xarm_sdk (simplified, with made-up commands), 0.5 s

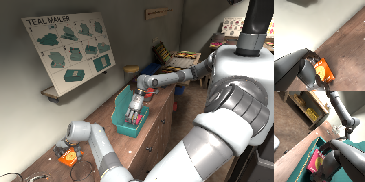R 478 -60 51, 16 2 -99, -2 100 2, 75, tips 17 3 124, 28 94 125, 6 95 125, -16 90 121. L 652 276 30, 1 7 -100, -100 2 -1, 75, tips 17 0 124, 28 -91 125, 6 -92 125, -16 -90 121. Base. Camera 155 559 626, 39 -78 -49, -90 -43 -4
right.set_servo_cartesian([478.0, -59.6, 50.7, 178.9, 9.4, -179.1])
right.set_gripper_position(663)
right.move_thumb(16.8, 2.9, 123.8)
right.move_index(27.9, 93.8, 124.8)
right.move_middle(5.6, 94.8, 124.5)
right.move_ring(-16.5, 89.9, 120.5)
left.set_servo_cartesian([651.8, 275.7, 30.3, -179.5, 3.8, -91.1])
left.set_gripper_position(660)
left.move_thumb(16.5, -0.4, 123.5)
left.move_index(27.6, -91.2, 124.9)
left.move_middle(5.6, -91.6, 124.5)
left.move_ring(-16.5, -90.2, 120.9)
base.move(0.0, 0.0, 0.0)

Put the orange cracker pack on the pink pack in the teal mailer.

right.set_servo_cartesian([478.7, -60.0, 20.8, 178.6, 9.8, -179.1])
right.set_gripper_position(677)
right.move_thumb(16.6, 1.5, 123.8)
right.move_index(27.9, 94.9, 124.8)
right.move_middle(5.6, 96.3, 124.5)
right.move_ring(-16.1, 90.5, 120.5)
left.set_servo_cartesian([616.5, 237.4, 81.5, -179.9, 3.7, -103.0])
left.set_gripper_position(527)
left.move_thumb(17.4, -15.8, 124.1)
left.move_index(26.7, -82.9, 125.1)
left.move_middle(5.6, -88.3, 124.4)
left.move_ring(-16.5, -88.9, 120.9)
